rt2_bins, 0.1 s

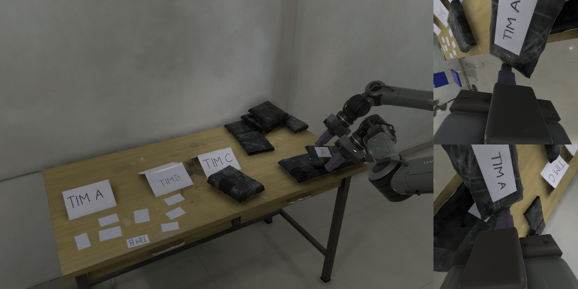R 720 -120 107, 37 51 -78, 52 58 63, 0. L 594 -20 100, 40 49 -77, -44 -64 -63, 0. Base. Camera -28 965 797, 70 -53 -48, -61 -79 -1

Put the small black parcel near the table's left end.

0 128 128 128 128 128 128 255 128 128 128 128 128 128 255 128 128 128
